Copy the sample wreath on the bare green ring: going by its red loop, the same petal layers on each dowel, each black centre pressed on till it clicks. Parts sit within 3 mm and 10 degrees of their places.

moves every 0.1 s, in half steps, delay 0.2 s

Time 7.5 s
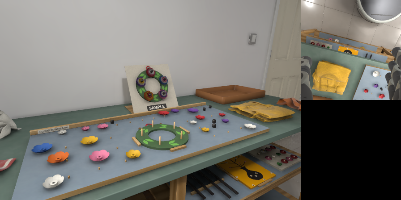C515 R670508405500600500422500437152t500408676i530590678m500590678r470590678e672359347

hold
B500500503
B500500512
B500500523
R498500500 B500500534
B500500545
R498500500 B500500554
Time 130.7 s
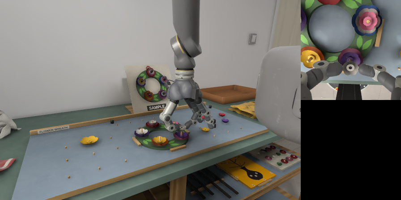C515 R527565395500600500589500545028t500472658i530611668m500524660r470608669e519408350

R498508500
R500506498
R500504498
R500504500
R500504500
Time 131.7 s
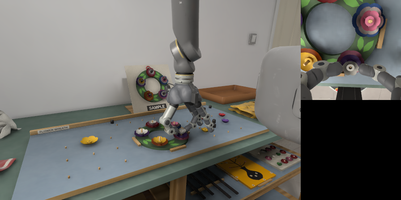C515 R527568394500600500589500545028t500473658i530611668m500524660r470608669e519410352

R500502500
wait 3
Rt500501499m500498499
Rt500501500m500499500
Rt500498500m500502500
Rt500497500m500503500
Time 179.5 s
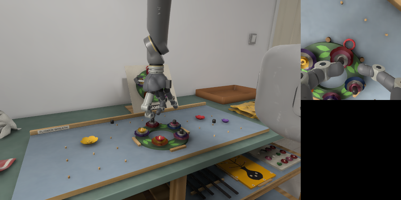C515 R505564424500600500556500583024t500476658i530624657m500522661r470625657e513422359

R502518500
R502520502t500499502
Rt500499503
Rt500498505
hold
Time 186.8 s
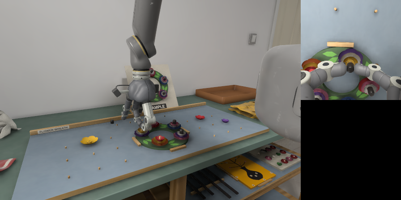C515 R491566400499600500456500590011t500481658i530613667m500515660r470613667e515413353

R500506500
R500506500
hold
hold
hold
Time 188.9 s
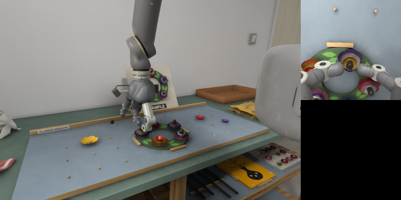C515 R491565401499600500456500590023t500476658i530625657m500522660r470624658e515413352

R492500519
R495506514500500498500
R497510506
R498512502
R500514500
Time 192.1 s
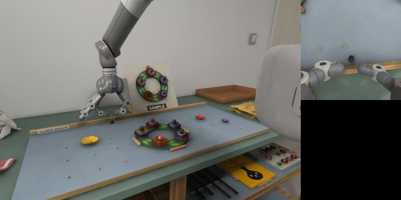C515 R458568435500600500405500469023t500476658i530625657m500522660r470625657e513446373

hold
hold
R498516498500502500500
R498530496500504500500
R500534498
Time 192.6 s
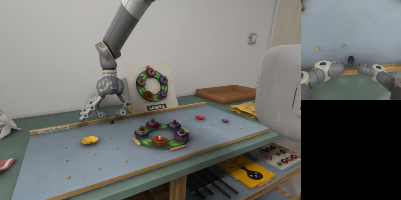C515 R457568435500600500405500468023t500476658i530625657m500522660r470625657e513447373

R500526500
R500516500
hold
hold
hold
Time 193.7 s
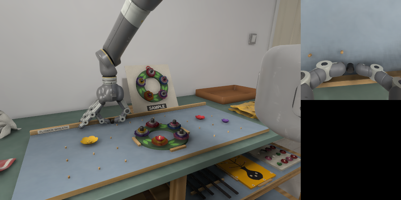C515 R457575434500600500405500470015t500479658i530625657m500518660r470625657e512451374

Rt500500499m500498499r500499501
Rt500501498i500497503m500497497r500494505
R500498500i500494506r500493506
R500486500t500503498i500492507m500495498r500493506
R500470500t500503499i500493506m500496499r500492506
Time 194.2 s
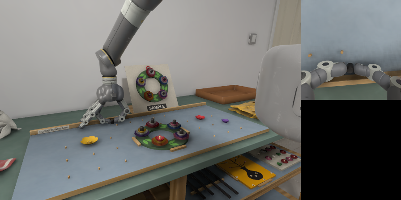C515 R457575434500600500405500470011t500480658i530621660m500515659r470619661e512451374

R504448496r500492506
R509436491i500497502
R522448478500502500500r500495504
R536470463500504500500
R553486447500510498500i500497502r500499501e516430473
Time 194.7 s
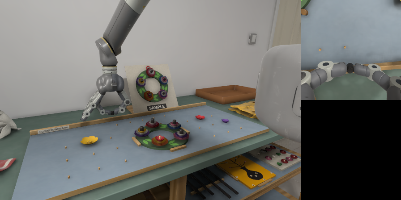C515 R460562432499600500405500470011t500481658i530614666m500515660r470611668e515438371

R568494432498516498500i500496503r500503498e519426470
R578498421498518500500e525426468
R584500417500522500500
R586500413498522498500
R584500413498522498500
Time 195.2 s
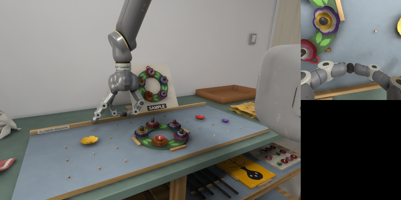C515 R479561412499600501401499485011t500481658i530610668m500515660r470612667e522417363

R584502413498522500500
R582500415498520500500
R573500426498514498500
R558506441498510498500
R535516465
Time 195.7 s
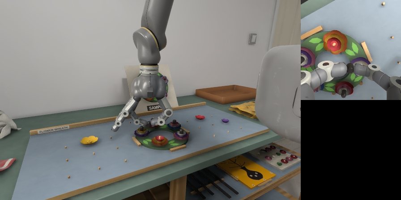C515 R503561388499600501400499505011t500481658i530610669m500515660r470613667e529403354

R518522484
R505516494
hold
hold
hold
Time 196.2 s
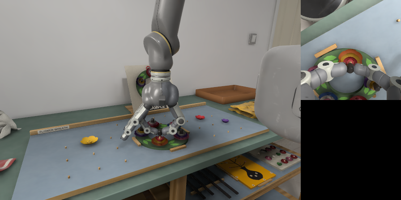C515 R507564384500600500400500506011t500481658i530610669m500515660r470613667e529404354

R500504502
R500508502
R500508500
R500506500
R500506500
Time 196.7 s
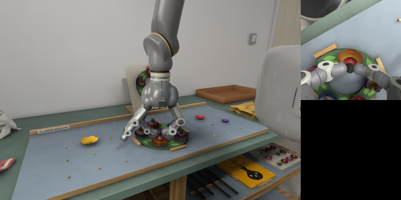C515 R507566384500600500400500506011t500481658i530610669m500515660r470613667e529405355

R502506500
R502506500
R500506500
hold
hold
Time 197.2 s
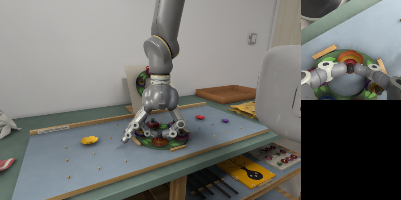C515 R507567384500600500400500506011t500481658i530610669m500515660r470613667e528406356

hold
Rt500501500m500498499
Rt500499500m500499500
Rt500498500m500502500
Rt500497500m500503500
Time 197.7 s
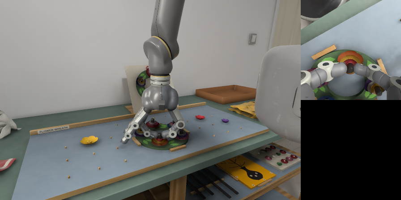C515 R507567384500600500400500506011t500480658i530610669m500515660r470613667e528406356

Rt500496500m500504500
Rt500496500i500504497m500506500r500503497
Rt500498500i500509493r500507494
Ri500511492r500505496
Ri500510492r500507495
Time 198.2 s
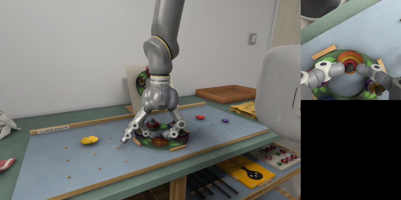C515 R507567384500600500400500506022t500476658i530613666m500521660r470613667e528406356

Ri500507494
R500496500r500505496
R500488500r500507494
R498482500
R492480503
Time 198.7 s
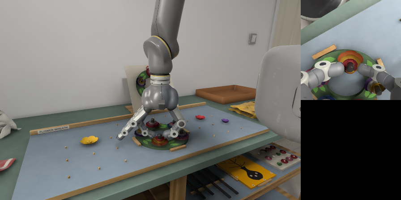C515 R507566384500600500400500506023t500476658i530624658m500522660r470620661e529405356

R484484505r500502498
R478490504
R478498502
R486506501r500502498
R494512501
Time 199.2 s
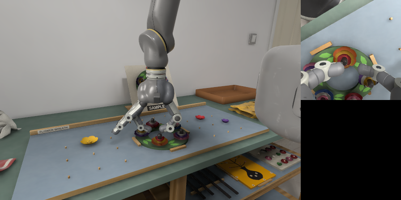C515 R502563385500600500400500506023t500476658i530624657m500522660r470623659e528404353

R498514500
R500514498r500503497
R500518498
R498518500
R498516500t500498504
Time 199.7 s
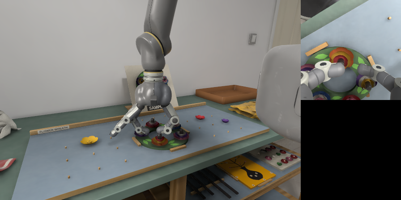C515 R502565385501600500400501506022t500477655i530624657m500522660r470622659e526406354

R496514498
Rt500497506
hold
R496506498t500497507
R496494498t500496507
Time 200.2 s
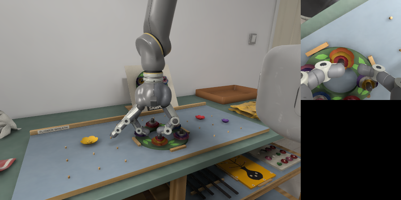C515 R502565385501600500400501506022t500477655i530624657m500522660r470622659e526406354

R498472498
R504444498
R516428503t500501499
R531430509t500502497
R555442513
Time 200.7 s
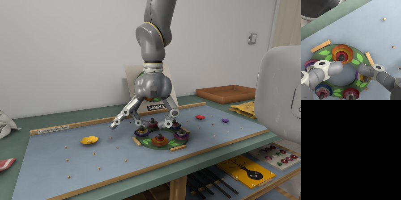C515 R502554385500600500400500506026t500473661i530624657m500522660r470622659e532398349

R577454517t500502498
R593466521
R598478523
R600484523t500500499
R602488523e542488498
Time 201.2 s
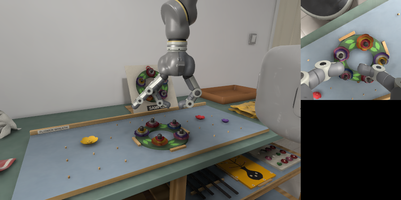C515 R527542391499600500400499506023t500476658i530624657m500522660r470622659e549389345

R600490523e540492500
R598492521
R598490523
R593490521
R575494517
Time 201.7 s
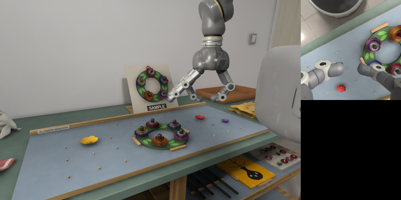C515 R552539397499600500400499506023t500476658i530624657m500522660r470622659e563386345

R551496513
R530498507
hold
R502500500
hold
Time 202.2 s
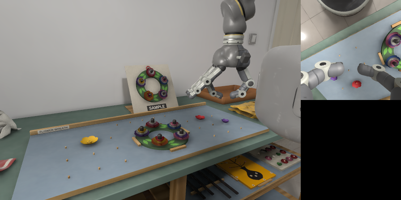C515 R565538400500600500400500506023t500476658i530624657m500522660r470622659e568386345

hold
hold
hold
hold
hold
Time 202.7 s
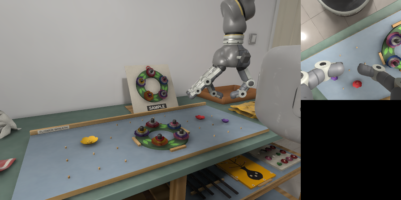C515 R565538400500600500400500506023t500476658i530624657m500522660r470622659e568386345

hold
hold
hold
hold
hold
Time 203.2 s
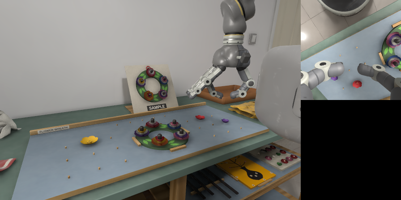C515 R565538400500600500400500506023t500476658i530624657m500522660r470622659e568386345

done
